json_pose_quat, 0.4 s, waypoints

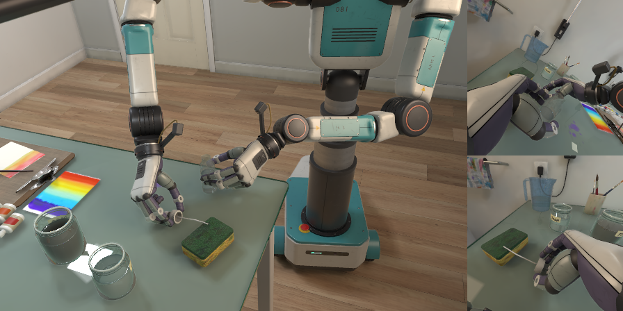R 542 -421 21, 21 52 -83, 93 -38 0, 31, tips 15 22 122, 23 70 123, 7 65 123, -8 31 78, -18 32 70. L 436 -349 59, 0 -94 -34, -100 0 0, 44, tips 15 -16 122, 23 -78 123, 6 -73 123, -9 -31 78, -18 -32 71. Camera 1131 -188 637, -79 -12 -60, -11 99 -5
{"right": {"position": [0.542, -0.421, 0.021], "rotation": [0.163, -0.794, -0.533, -0.242], "gripper": 0.031, "thumb": [0.015, 0.022, 0.122], "index": [0.023, 0.070, 0.123], "middle": [0.007, 0.065, 0.123], "ring": [-0.008, 0.031, 0.078], "little": [-0.018, 0.032, 0.070]}, "left": {"position": [0.436, -0.349, 0.059], "rotation": [0.407, 0.578, -0.578, 0.408], "gripper": 0.044, "thumb": [0.015, -0.016, 0.122], "index": [0.023, -0.078, 0.123], "middle": [0.006, -0.073, 0.123], "ring": [-0.009, -0.031, 0.078], "little": [-0.018, -0.032, 0.071]}}

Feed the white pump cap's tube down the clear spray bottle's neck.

{"right": {"position": [0.541, -0.421, 0.021], "rotation": [0.163, -0.795, -0.533, -0.241], "gripper": 0.008, "thumb": [0.015, 0.023, 0.122], "index": [0.023, 0.059, 0.122], "middle": [0.007, 0.062, 0.122]}, "left": {"position": [0.436, -0.350, 0.060], "rotation": [0.407, 0.579, -0.578, 0.407], "gripper": 0.031, "thumb": [0.014, -0.023, 0.122], "index": [0.023, -0.069, 0.123], "middle": [0.006, -0.065, 0.123], "little": [-0.017, -0.032, 0.071]}}
